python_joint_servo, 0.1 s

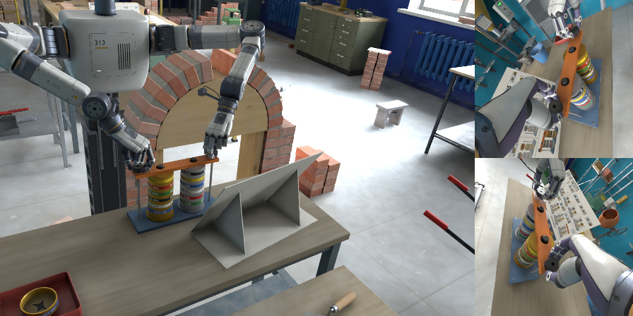R joints 111 32 -130 104 93 -23 13, 540 -60 216, 0 0 -100, 54 84 0, 26, tips 15 26 124, 24 67 125, 6 67 125, -10 43 56, -22 42 51. L joints 107 56 -124 107 97 -32 -6, 540 200 216, 0 1 -100, -63 78 0, 25, tips 16 -26 124, 24 -65 125, 6 -67 125, -10 -42 56, -22 -42 51. Torso joints 838. Base. Camera 1554 -395 856, -72 50 -49, 52 85 10
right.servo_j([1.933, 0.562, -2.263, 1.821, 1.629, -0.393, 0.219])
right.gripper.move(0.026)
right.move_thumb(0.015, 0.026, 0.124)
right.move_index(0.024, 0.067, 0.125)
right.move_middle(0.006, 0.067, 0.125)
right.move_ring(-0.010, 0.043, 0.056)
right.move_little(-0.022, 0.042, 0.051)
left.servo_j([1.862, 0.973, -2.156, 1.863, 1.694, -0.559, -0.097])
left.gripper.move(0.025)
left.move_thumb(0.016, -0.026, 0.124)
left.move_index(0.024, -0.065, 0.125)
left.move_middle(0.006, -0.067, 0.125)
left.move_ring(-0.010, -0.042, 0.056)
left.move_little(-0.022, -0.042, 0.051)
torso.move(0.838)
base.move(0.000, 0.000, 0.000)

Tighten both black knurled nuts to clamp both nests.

right.servo_j([1.911, 0.572, -2.218, 1.897, 1.183, -0.520, 0.835])
right.gripper.move(0.011)
right.move_thumb(0.017, 0.043, 0.119)
right.move_index(0.023, 0.058, 0.122)
right.move_middle(0.005, 0.059, 0.122)
right.move_ring(-0.011, 0.043, 0.056)
right.move_little(-0.021, 0.041, 0.051)
left.servo_j([1.762, 0.971, -2.032, 1.760, 1.984, -0.675, -0.587])
left.gripper.move(0.010)
left.move_thumb(0.017, -0.051, 0.116)
left.move_index(0.022, -0.053, 0.122)
left.move_middle(0.006, -0.057, 0.121)
left.move_little(-0.021, -0.041, 0.051)
